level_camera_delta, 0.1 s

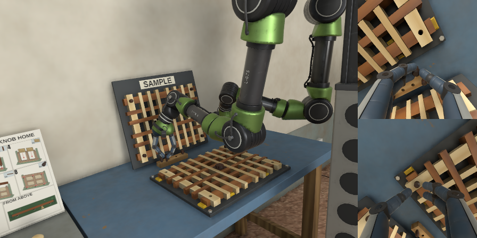R 188 413 1161, 0 100 0, 13 0 -99, 21, tips 0 -20 146, 12 19 146, -12 18 147. L -90 417 1027, 0 100 0, -100 0 -1, 6, tips 0 12 145, 12 -10 146, -12 -12 147. Base. Camera 494, -2 25 97, 100 8 0

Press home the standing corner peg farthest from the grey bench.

R500495500500500500501t500499500i500500500m500500500 L498501437499512500494t500495498i500503499m500506498 B500500500
